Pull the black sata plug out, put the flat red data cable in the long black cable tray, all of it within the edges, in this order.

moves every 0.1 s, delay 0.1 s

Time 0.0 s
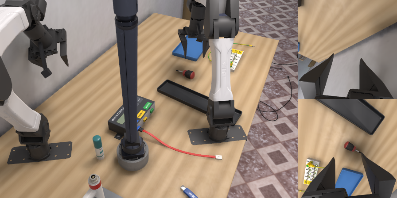C542 R546653486500600498401500485075 L416637444505588547401512489075

hold
R498500497500499500500
R495501491501497500495
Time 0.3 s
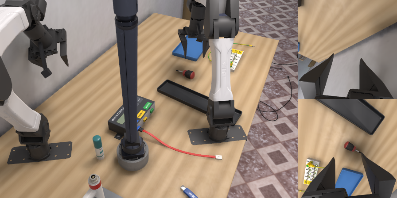C542 R546653486500600498401500485075 L416637444505588547401512489075

R490501480503494500500
R481500468505490501495
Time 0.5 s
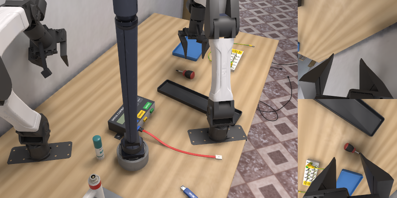C542 R545654484500600498402500483070 L416637444505588547401512489075

R475499459506487502500
R472499454507485502495
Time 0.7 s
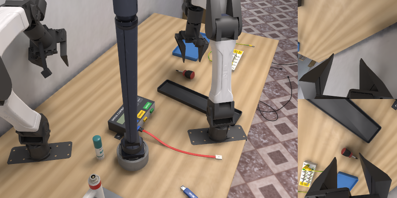C542 R540653477499600501403500475065 L416637444505588547401512489075

R471500452507484502500
R471501450507484502495
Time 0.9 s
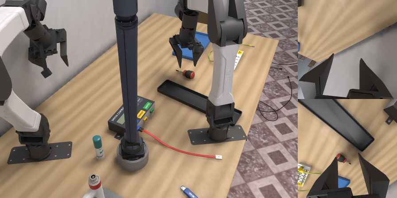C542 R535653467498600506406500465060 L416637444505588547401512489075

R471501449507484503500
R471499448507484503496
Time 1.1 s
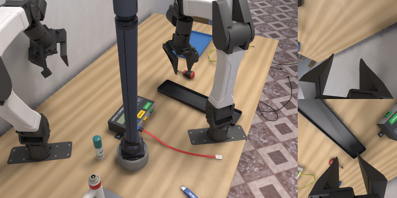C542 R529653457495599509411500455055 L416637444505588547401512489075

R470499448506484504500
R470501448506484504495
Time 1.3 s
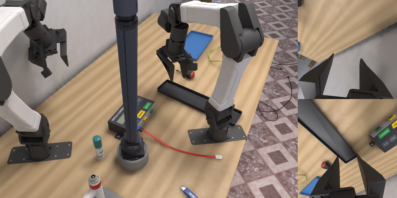C542 R523653447491599513416500446051 L416637444505588547401512489075

R471503450506484504500
R472503450506484504495
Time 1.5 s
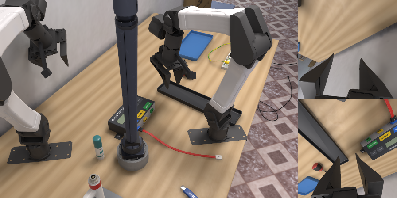C542 R517653437487598515422499437046 L416637444505588547401512489075

R473503451505484504500
R474503450505484505497
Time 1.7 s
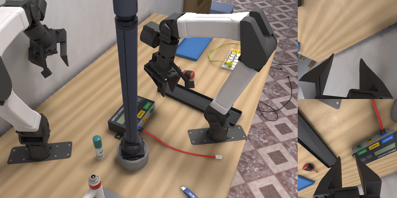C542 R511654427482597517430500429041 L416637444505588547401512489075

R477507453504486505500
R479512457504487504497
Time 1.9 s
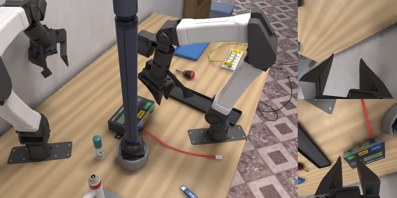C542 R506654417477596518438500422038 L416637444505588547401512489075

R481516463503488504500
R481517468503489504500
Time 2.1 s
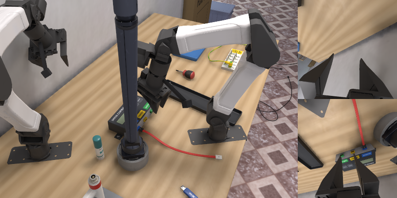C542 R503656411474595518443500418035 L416637444505588547401512488075

R485516474502491503500
R489512482501494502500
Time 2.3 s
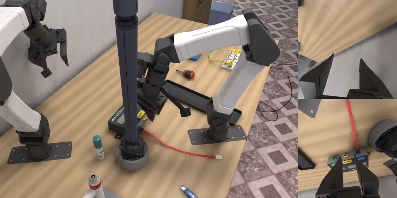C542 R498660403468593517451500413035 L416637444505588547401512489075

R494507490501497501500
R497504495
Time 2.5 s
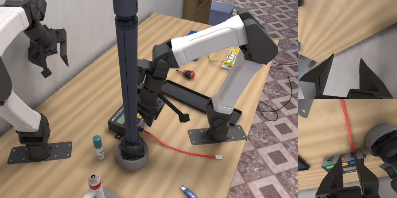C542 R496662400467593516454499411035 L416637444505588547401512489075

hold
R500502500
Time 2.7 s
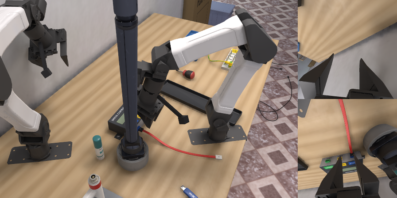C542 R496662399466593517455500411035 L416637444505588547401512489075

R500502500500500500497
R497503500501500501500
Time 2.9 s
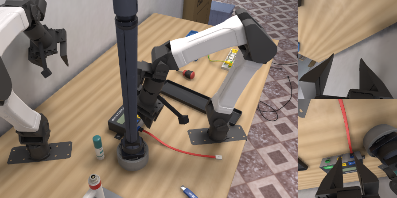C542 R496662399466593517455499411035 L416637444505588547401512489075

R492505500502499502500
R485509500503499504500
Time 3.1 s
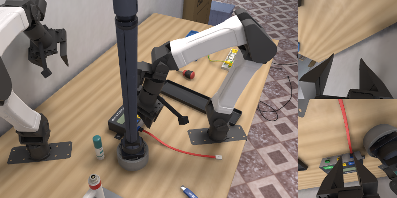C542 R495662399466592517455500411032 L416637444505588547401512489075

R480513499504498505500
R482516499504498504500
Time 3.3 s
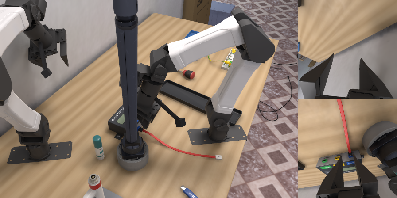C542 R493663399464591518455500411032 L416637444505588547401512489075

R489517500503499503497
R495516501502500501497
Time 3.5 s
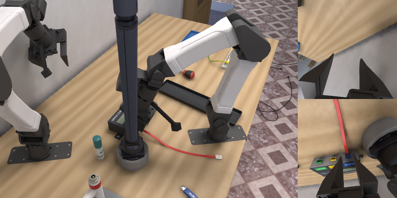C542 R489667399460589520457501410030 L416637444505588547401512489075

R498513501
R498508500
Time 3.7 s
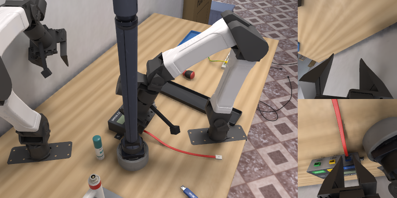C542 R488670399460589521456502410029 L416637444505588547401512488075

hold
hold
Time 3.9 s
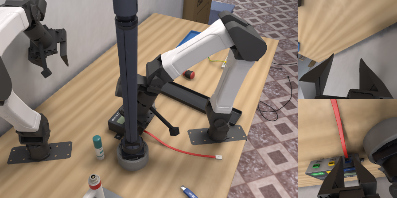C542 R488671399460589521456502410029 L416637444505588547401512489075

R500502501500500500496
hold
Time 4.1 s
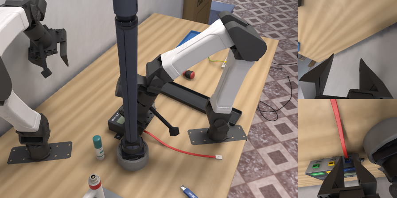C542 R488671399459589521456502410029 L416637444505588547401512489075

hold
R501501499501499500475
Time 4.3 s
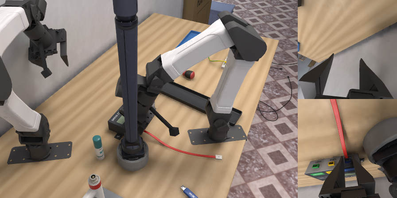C542 R488671399459589521456501410025 L416637444505588547401512489075

hold
hold
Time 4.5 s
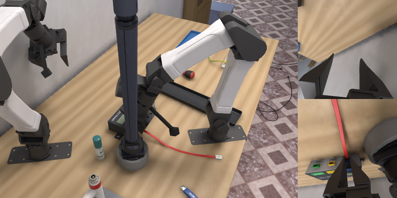C542 R488671399459589522457502410013 L416637444505588547401512489075

R500501499499500500500
hold
R500501499
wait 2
R506504497499499498500
R516508494498498493500
R526512494497498489500
R537515492497497485500
R547517491496497481500
R557519490495496477500
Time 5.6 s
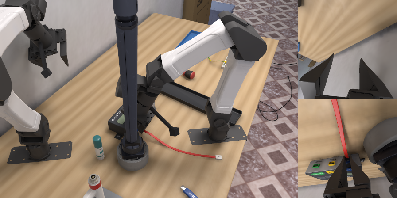C542 R488671398460589521457501410013 L416637444505588547401512489075

R567520489495495472500
R576520488494495468500
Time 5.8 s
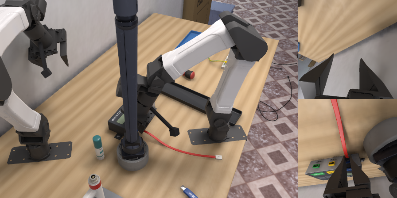C542 R489671398459589520457501410013 L416637444505588547401512489075

R579520488494495467500
hold
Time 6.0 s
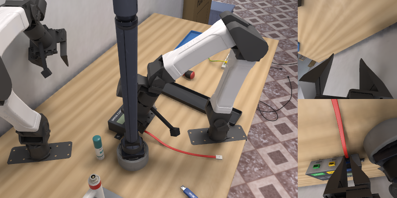C542 R489671397460589519457500410013 L416637444505588547401512489075

hold
R523503499
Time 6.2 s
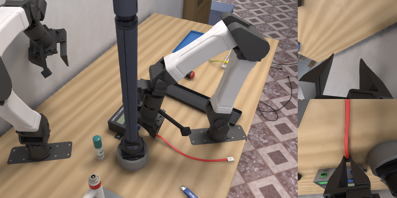C542 R503676395477596515461505408013 L416637444505588547401512489075

R511501498498499494500
hold
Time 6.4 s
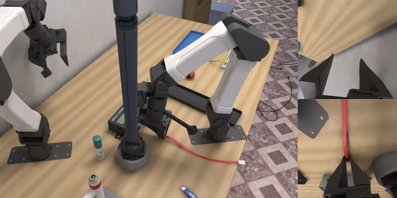C542 R506676396482597515462507408013 L416637444505588547401512488075

hold
hold
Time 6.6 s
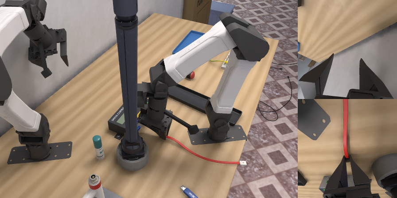C542 R508677396485598514462508408013 L416637444505588547401512489075

hold
hold
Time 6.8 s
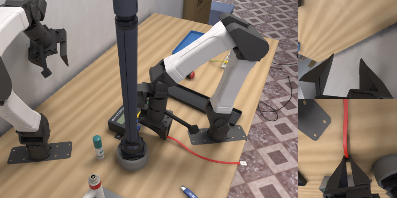C542 R508677396485598514463508408013 L416637444505588547401512489075

hold
hold
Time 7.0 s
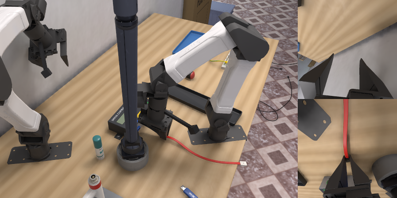C542 R508677396485598514463508408013 L416637444505588547401512489075

hold
R501496500500500499500
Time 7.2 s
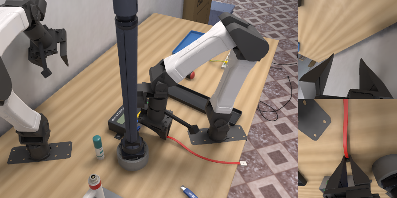C542 R508677396485598514463508408013 L416637444505588547401512489075

R500492502500500500500
R497484503500501502500
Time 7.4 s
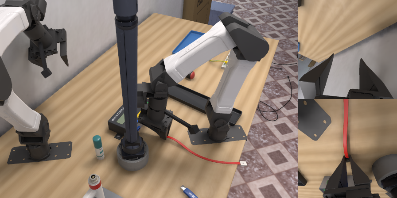C542 R508676396486598515463508408013 L416637444505588547401512489075

R495477505500501504500
R491468509501501507500
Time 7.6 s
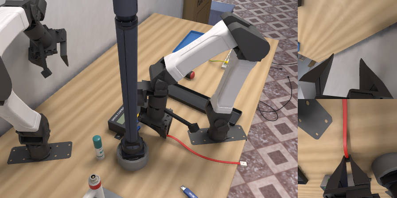C542 R508674396485598515462508408013 L416637444505588547401512489075

R488461513502502508500
R487454515502503510500
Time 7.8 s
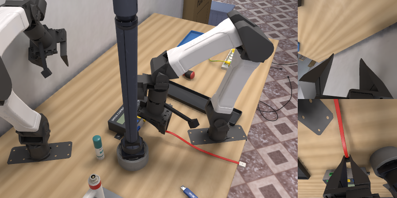C542 R506668398481597515461507408013 L416637444505588547401512489075

R482447516503503513500
R471438519504503519500
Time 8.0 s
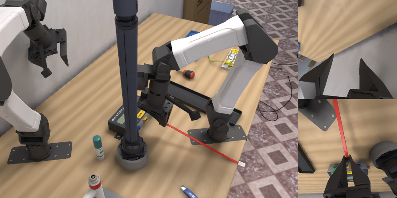C542 R508661400482597516460508409013 L416637444505588547401512489075

R459432522504503524500
R462432523505503524500
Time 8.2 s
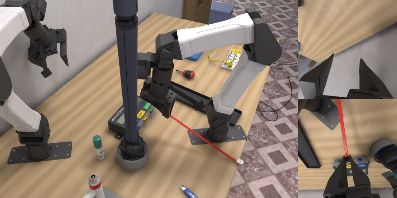C542 R508652403479596518459508409013 L416637444505588547401512488075

R483441522505503516500
R498448525505502511500
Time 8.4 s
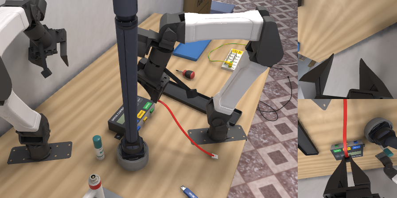C542 R499638407463590521456502410013 L416637444505588547401512489075

R506450529506502509500
R512454531506502509500
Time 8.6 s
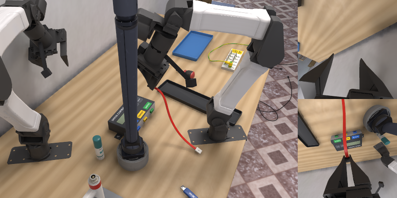C542 R498630410458588523454501411013 L416637444505588547401512489075

R518457531506502508500
R528462533507502506500
